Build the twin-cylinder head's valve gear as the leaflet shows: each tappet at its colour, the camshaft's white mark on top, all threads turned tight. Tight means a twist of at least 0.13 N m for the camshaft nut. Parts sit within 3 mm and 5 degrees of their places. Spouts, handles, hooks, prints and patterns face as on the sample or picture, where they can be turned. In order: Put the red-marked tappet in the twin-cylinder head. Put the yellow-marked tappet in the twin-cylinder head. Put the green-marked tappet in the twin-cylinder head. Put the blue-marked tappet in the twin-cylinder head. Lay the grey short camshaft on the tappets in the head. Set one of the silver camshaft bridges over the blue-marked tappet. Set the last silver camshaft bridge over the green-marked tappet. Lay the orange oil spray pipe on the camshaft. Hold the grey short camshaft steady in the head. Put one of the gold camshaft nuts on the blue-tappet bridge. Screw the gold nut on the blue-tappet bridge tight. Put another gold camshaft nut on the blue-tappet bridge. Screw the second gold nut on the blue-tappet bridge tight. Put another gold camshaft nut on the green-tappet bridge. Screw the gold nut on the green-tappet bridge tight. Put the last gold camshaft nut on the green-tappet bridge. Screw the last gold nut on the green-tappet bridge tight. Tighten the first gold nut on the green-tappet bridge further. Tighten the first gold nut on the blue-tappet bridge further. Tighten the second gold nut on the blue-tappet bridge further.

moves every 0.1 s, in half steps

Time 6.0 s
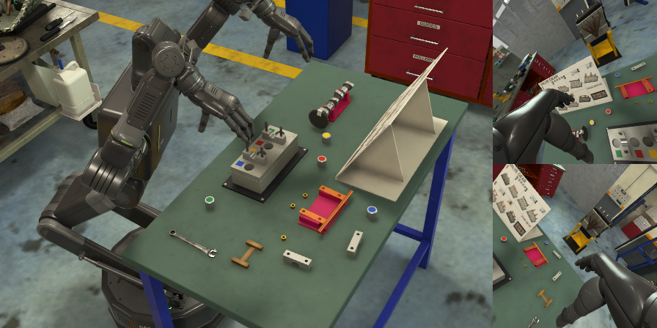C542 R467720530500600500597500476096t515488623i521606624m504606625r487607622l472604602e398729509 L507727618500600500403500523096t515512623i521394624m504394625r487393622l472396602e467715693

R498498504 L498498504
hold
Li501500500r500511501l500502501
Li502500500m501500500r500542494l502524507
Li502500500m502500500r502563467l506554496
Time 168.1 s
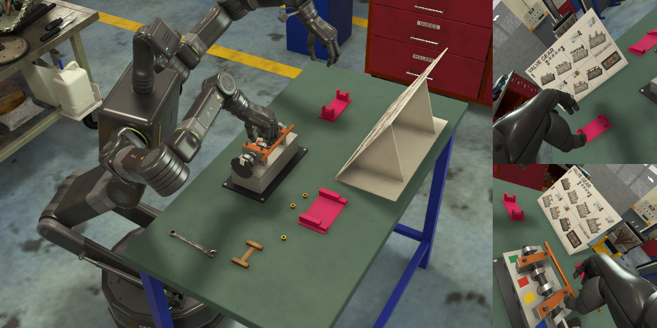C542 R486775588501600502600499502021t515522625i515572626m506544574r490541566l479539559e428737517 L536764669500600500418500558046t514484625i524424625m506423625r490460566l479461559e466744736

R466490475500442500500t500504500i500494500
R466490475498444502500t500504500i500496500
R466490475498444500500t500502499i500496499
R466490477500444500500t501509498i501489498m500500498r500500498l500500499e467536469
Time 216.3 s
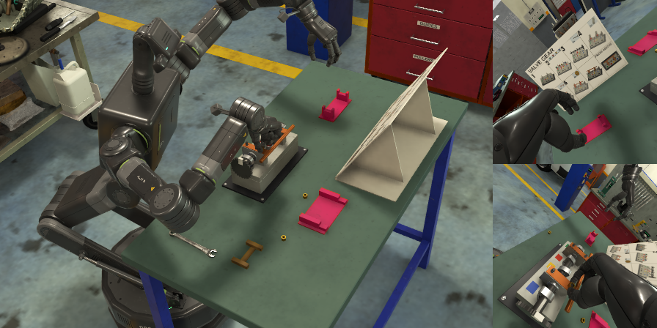C542 R485782587499600499551501586000t514536624i516558625m507544568r490540561l479540555e432761509 L536764669500600500418500558046t514484625i524424625m506423625r490460566l479461559e466744736

R496498498500608498500
R496498500500608498500t503512496m500500497r500501497l500501498
R498498500500608500500
R498498500500608500500m500500497r500501498l500501498e521432540
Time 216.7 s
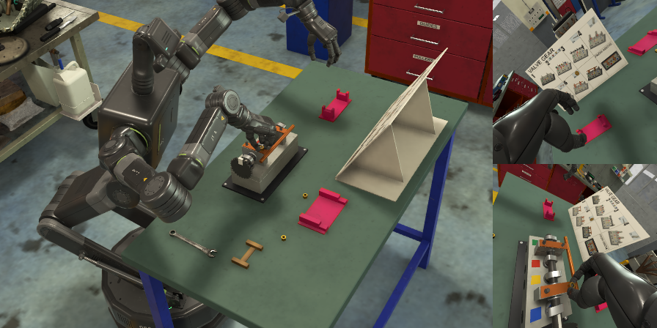C542 R485782587499600501597501525000t515536624i516558625m507544565r490540558l478541553e428751509 L536764669500600500418500558046t514484625i524424625m506423625r490460566l479461559e466744736

R498498500498612500500
R496498500498616500500
R498498502498618500500m500501499r500501499l500501499e548424593
R498498502498618500500e523394610
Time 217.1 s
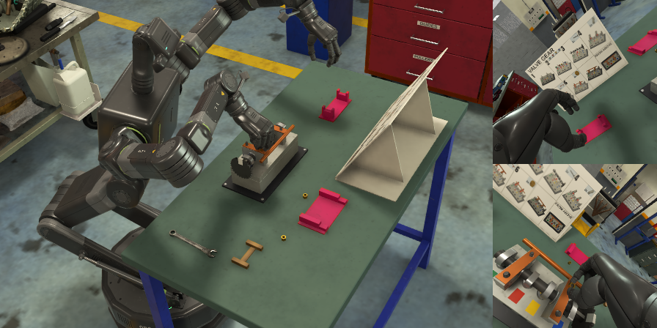C542 R485782587500600501583501445001t514535624i516557625m507545563r490541557l478541552e436736523 L536764669500600500418500558046t514484625i524424625m506423625r490460566l479461559e466744736

R496498500498620502500e507388625
R496496500498622502500r499502499e505410625
R498496500498622500500e521452610
R498496500498620500500e524474596
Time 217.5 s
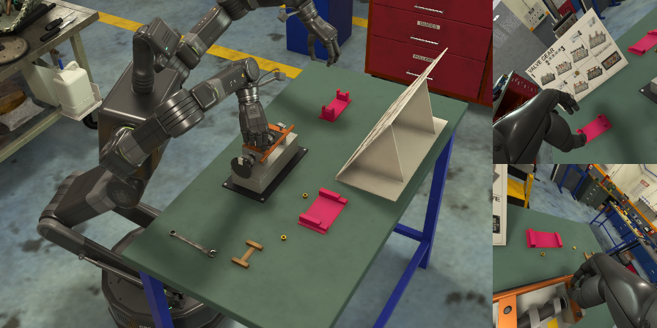C542 R485782587501600500511500401001t514535624i516557625m507545563r490543556l478542551e438719547 L536764669500600500418500558046t514484625i524424625m506423625r490460566l479461559e466744736

R498496500500620500500e523488582
R498496500500618500500
R498496500500608502500e518502552
R498498500500590502500e494478574
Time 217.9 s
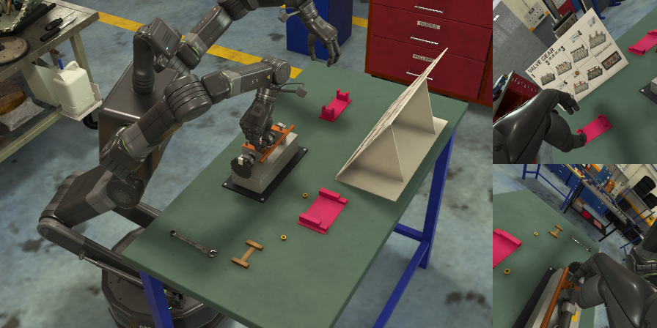C542 R485782587500600500436500423001t514535624i516557625m507545563r490543556l478542551e442717561 L536764669500600500418500558046t514484625i524424625m506423625r490460566l479461559e466744736

R498496500500558500500e484472571
Rt505513496
R498496498502504500500
hold
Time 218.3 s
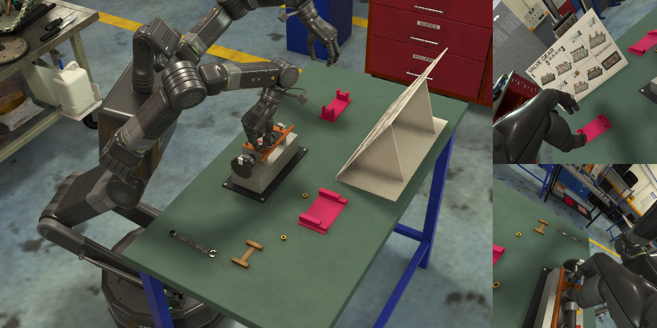C542 R485782587500600500423500436001t515535624i516557625m507545563r490543556l478542551e439714569 L536764669500600500418500558046t514484625i524424625m506423625r490460566l479461559e466744736

Rt503511496i501489496
R498496500500490500500t501505499i500495499
R498496498500476500500t500499500i501500500e501504486
R498496498500446500500i500501500
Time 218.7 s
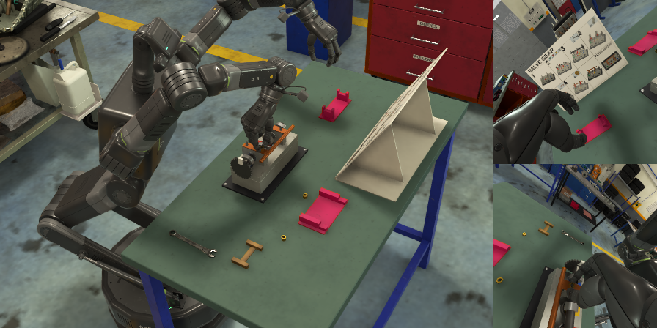C542 R485782587500600500432500427003t515534624i516559625m507545563r490543556l478542551e439714568 L536764669500600500418500558046t514484625i524424625m506423625r490460566l479461559e466744736

R498496498502416500500t500498500i500501500
R496496500502396500500t500498500i500502500e475486460
R496498500500388500500t500498500e477496436
R496500498500384500500i500501499e481510416
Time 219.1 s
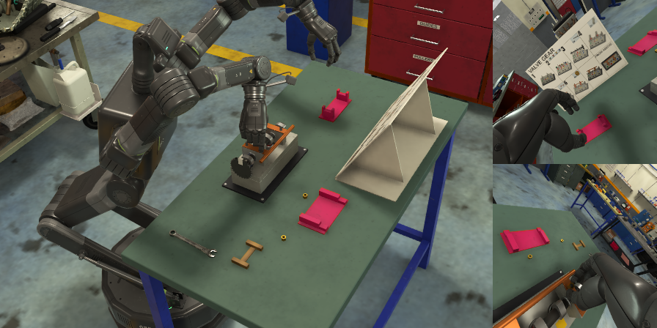C542 R485782587500600500502500400006t515532624i516561625m507545563r490543556l478542551e435712559 L536764669500600500418500558046t514484625i524424625m506423625r490460566l479461559e466744736

R498500498500384500500e482522402
R498498498500384498500t500499500i499501500m500499503r500498502l500499502
R498496498502384498500i499502501m500498504r500499504l501498503
R498498498500384500500t500499500m499499507r501497505l501498506e459542394
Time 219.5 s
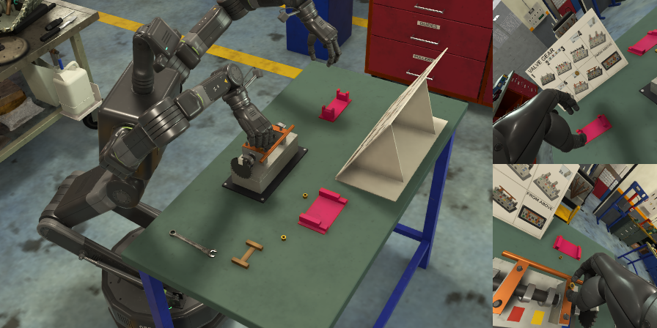C542 R485781587500600501577500436007t515531624i515563625m507543566r490541559l478540554e429717537 L536764669500600500418500558046t514484625i524424625m506423625r490460566l479461559e466744736

R498498498500384500500t500499500i500501500r500499506l500500504
R498500500500386500500r500500504l500500503e462568400
R498498498502388500500m500500502r500501503l500500502
R498498498502390500500m500500502r500500502
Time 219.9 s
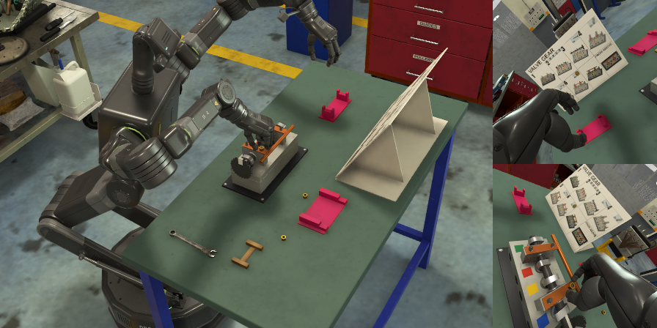C542 R485781587500600500599500514008t515530624i516564625m506543571r490541564l478540558e422731517 L536764669500600500418500558046t514484625i524424625m506423625r490460566l479461559e466744736

R500500498502394500500m500500502r500500502
R500498500500398500500m500500502l501500501e523600462
R500498500500396500500m500500502r500500501e552624476 Le502500498
R500500498500394502500m500500502e568622500
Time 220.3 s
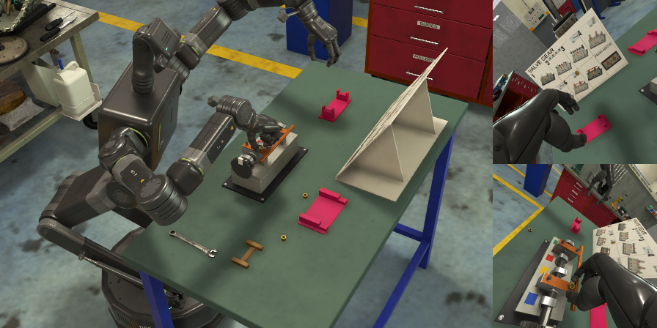C542 R485781587500600499562500578008t515530624i516564625m506543573r490541566l479540559e426752508 L536764669500600500418500558046t514484625i524424625m506423625r490460566l479461559e466744736

R500500498502390502500l500499501
R498500500502386500500
R498498502502398498500
R498498504500422500500
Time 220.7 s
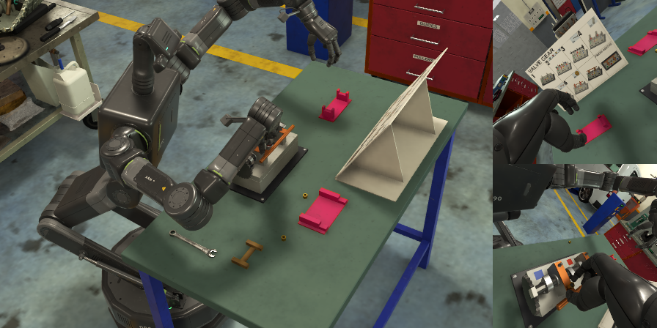C542 R486782587500600501492499600008t515530624i516564625m506543574r490540566l479539560e439765514 L536764669500600500418500558046t514484625i524424625m506423625r490460566l479461559e466744736

R498498502500456500500
hold
R496498498
hold
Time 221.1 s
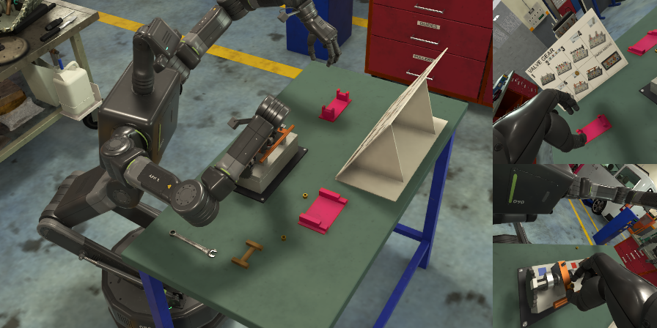C542 R485782587500600500479499598008t515530624i516564625m506543574r490540566l479539560e443766517 L536764669500600500418500558046t514484625i524424625m506423625r490460566l479461559e466744736

hold
hold
R498498498500502500500t500504500i500496500
R498498498500504500500
R498498500500506500500t500504500i500496500
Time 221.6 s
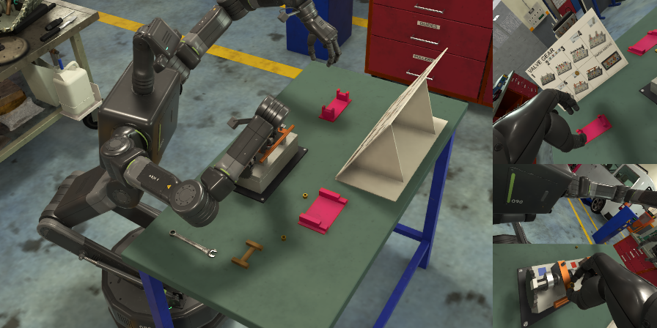C542 R485782587499600500481500598003t515533624i516560625m506543574r490540566l479539560e443766517 L536764669500600500418500558046t514484625i524424625m506423625r490460566l479461559e466744736

R498498500500510500500
R496498500500520500500t501507498i501493498m500500498r500500499l500501498
R496498498500534500500t501512496i502488496m500500497r500500497l501500497
R498498498498554498500t501513495i502487495m500500497l501500497e466486473
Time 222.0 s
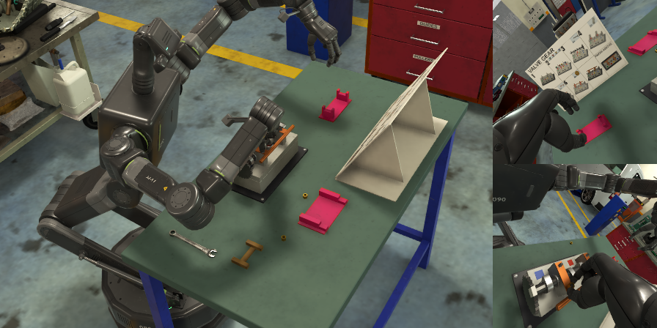C542 R486782587499600500500500600000t515536624i516558625m506543572r490540564l479539558e440766515 L536764669500600500418500558046t514484625i524424625m506423625r490460566l479461559e466744736

R498498498498574498500t502513496m500500497r500500497l501501497
R496498498500590498500m500500497r500500497l501500497
R496498498502602500500m500500497l500500498e450464474
R496498498500606500500m500500497r500500497l500500498
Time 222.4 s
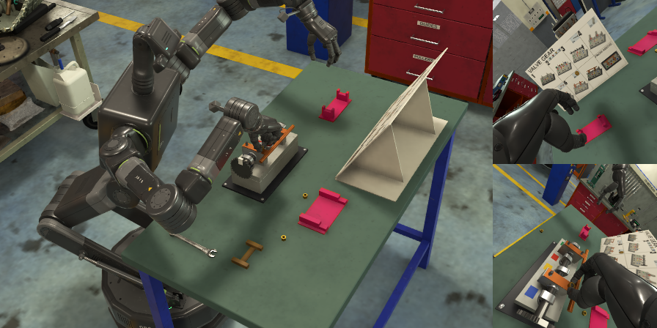C542 R485782587499600500563501578000t515536624i516558625m506544569r490540561l479539555e430760508 L536764669500600500418500558046t514484625i524424625m506423625r490460566l479461559e466744736

R496498500500606500500
R498498500500608500500t502511496m500500497r500501497l500501498
R498498500500610500500e515434533
R498498500498610500500m500500497l500501498
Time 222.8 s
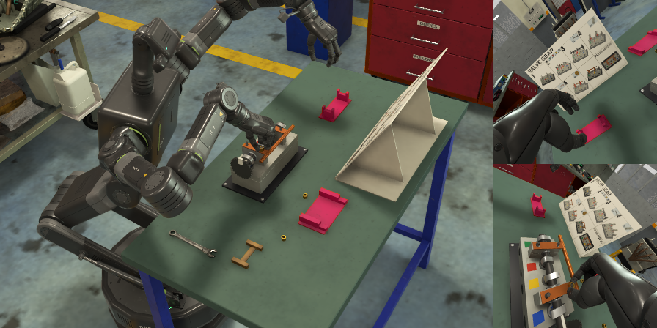C542 R485782587499600501599501511000t515536624i516558625m506544565r490541558l479540552e429749511 L536764669500600500418500558046t514484625i524424625m506423625r490460566l479461559e466744736

R498498500498614500500t502512496r499501498
R498498500498618500500e553432587
R498498502498620500500m500501498r499501499l500501499e533404605
R498498502498620500500e508384619
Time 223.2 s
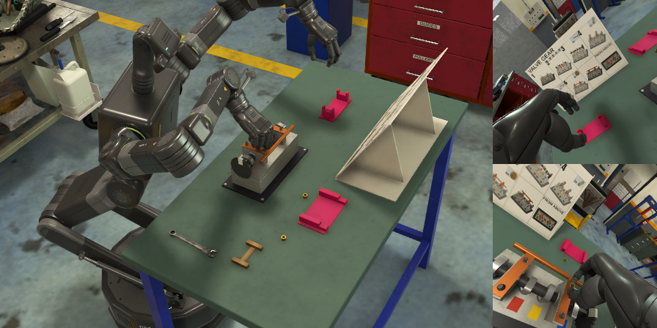C542 R485782587500600501574501432000t514536624i516558625m507544563r490542556l478542551e437732528 L536764669500600500418500558046t514484625i524424625m506423625r490460566l479461559e466744736

R496496500498620500500e501398627
R498496498498620500500e514442612
R498496500500620500500e526474595
R498498498500618500500e521484584
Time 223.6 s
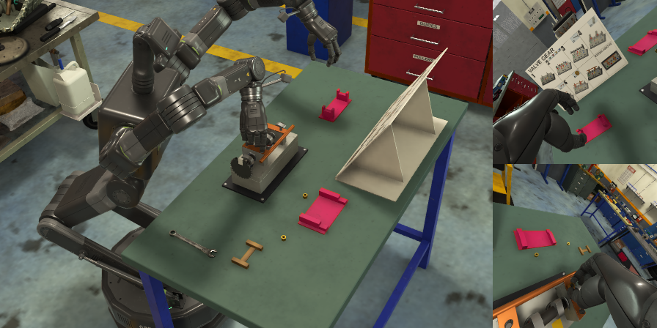C542 R485782587500600500496500400001t514536624i516558625m507545562r490542556l478542551e439718550 L536764669500600500418500558046t514484625i524424625m506423625r490460566l479461559e466744736

R498496498500618500500
R498496500500612500500e524506550
R498498500500594502500e502486564
R498496500500568500500e483472575
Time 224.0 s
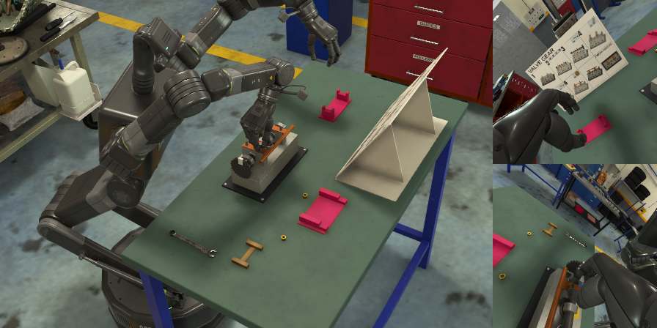C542 R485782587500600499429499429001t514535624i516558625m507545562r490542556l478542551e441716564 L536764669500600500418500558046t514484625i524424625m506423625r490460566l479461559e466744736

R498496500500534498500
R498496498
hold
R498496498502500500500
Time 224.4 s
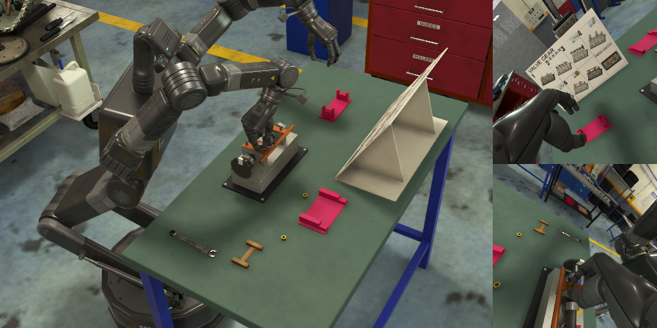C542 R485782587500600499423500436001t514536624i516558625m507545562r490542556l478542551e439714569 L536764669500600500418500558046t514484625i524424625m506423625r490460566l479461559e466744736

R498496498502494500500t502507498i501494498
R498496498500482500500t500501500i500499500
R498496498500460500500t500499500i500501500e499500486
R496496498500430500500t500498500i500501500
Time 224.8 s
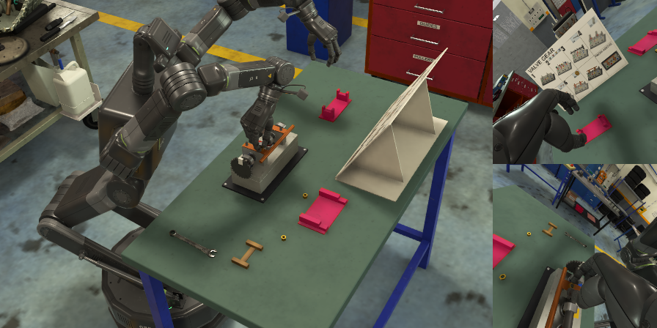C542 R485782587500600500438500421003t514534624i516559625m507545562r490542556l478542551e439714567 L536764669500600500418500558046t514484625i524424625m506423625r490460566l479461559e466744736

R496498498500408500500t500498500i500502500
R496498500500396500500t500498500i500502500e480494450
R498498500500390500500
R498500498500390500500e481512416
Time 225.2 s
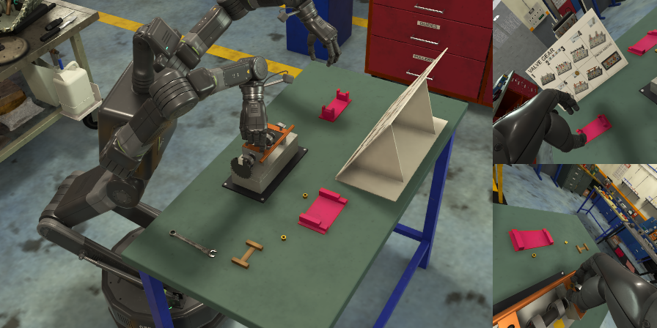C542 R485782587500600500510500401006t514532624i516561625m507545562r490542556l478542551e434712557 L536764669500600500418500558046t514484625i524424625m506423625r490460566l479461559e466744736

R498498498500390500500t500499500m500500502r500499502l500499501
R498498498502392500500t500498500i499502500m500499507r501497503l501497503
R498498498500392500500t501498500m500499505r500499506l500499504
R496498498500392500500m500498505r500500504l501499503
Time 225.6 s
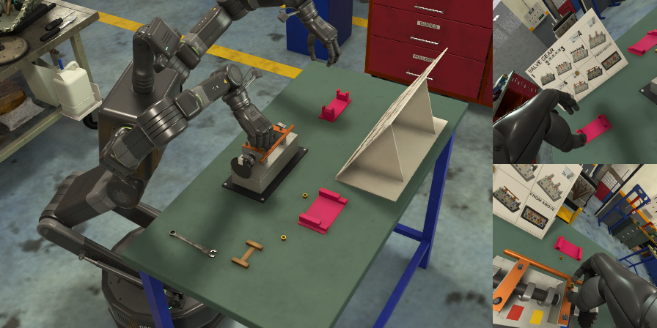C542 R485782587500600500578500438008t515530624i515563625m507544568r490540561l478540554e429717537 L536764669500600500418500558046t514484625i524424625m506423625r490460566l479461559e466744736

R498498498500390500500i500501500m500500505r500500503l500501504
R498498498502390500500r500500502l501499504e462568400
R498500498502396500500m499501504r500500502l501499504
R498498498500412500500r500500502
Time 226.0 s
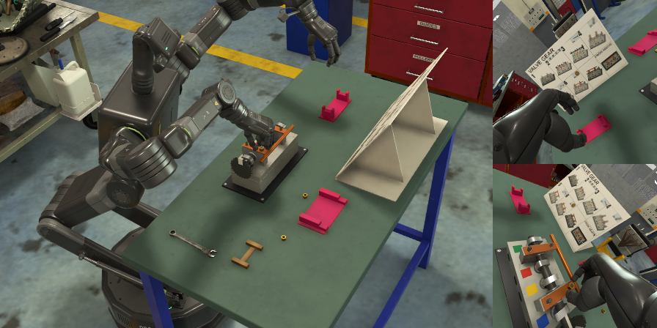C542 R485782587500600500599500510009t515530624i515564625m506543573r490540564l479539559e422730517 L536764669500600500418500558046t514484625i524424625m506423625r490460566l479461559e466744736

R498498498500438500500m500500502r500500502
R500498500502470498500r500500502
hold
R496498500500498500500
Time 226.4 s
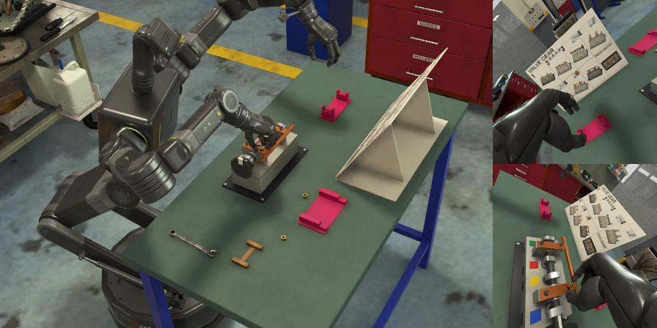C542 R485782587500600501595499530009t515530624i515564625m507543574r490540566l479539559e420737512 L536764669500600500418500558046t514484625i524424625m506423625r490460566l479461559e466744736

R496498500
hold
R498500500500502500500t500504500i500496500
R498500500500504500500
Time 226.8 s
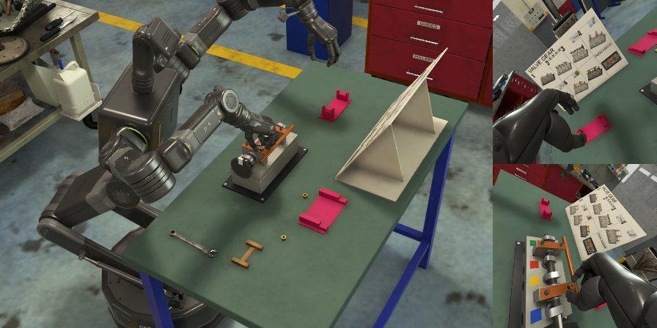C542 R485782587500600500595500530006t515531624i515563625m507543574r490540566l479539559e420737512 L536764669500600500418500558046t514484625i524424625m506423625r490460566l479461559e466744736

R496500500500506500500i500496500
R496498498500508500500t500499500i500499500
R498498498500512500500t501504499i501495499m500500499r500500499l500500499e499488508
R498498500500522500500t501510497i502490497m500500497r500500497l500500498
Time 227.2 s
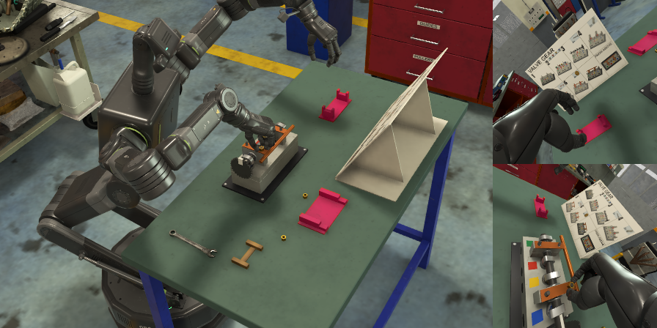C542 R485782587500600500597500522003t515534624i516560625m507543574r490540565l479539559e420735512 L536764669500600500418500558046t514484625i524424625m506423625r490460566l479461559e466744736

R498498500500538500500t501511497i502489496l501500497
R496498500500558500500m500500497r500500497
R496498500500578500500t502512496i502489496m500500497r500500497l501501497e521442560
R498498502500596500500m500500497
